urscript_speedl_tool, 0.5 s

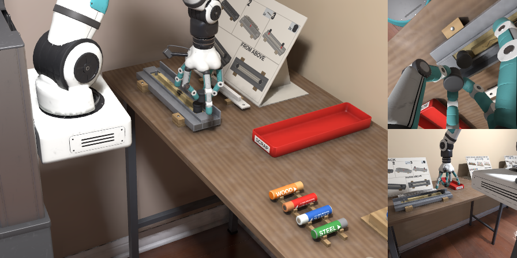R 41 848 1609, 0 100 1, 87 0 49, 21, tips 0 -18 145, 89 -29 145, 12 16 146, -10 15 145, -89 -29 145. Camera 1812, 1 51 86, 100 -2 0

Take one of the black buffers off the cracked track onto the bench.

speedl(in_tool([-0.229, -0.003, 0.003, 0.00, 0.00, 0.00]), a=5)
rq_move(246)
set_thumb([0.000, 0.013, -0.010])
set_index([0.000, 0.000, 0.000])
set_middle([-0.007, -0.008, -0.008])
set_ring([0.006, -0.010, -0.006])
set_little([0.000, 0.000, 0.000])
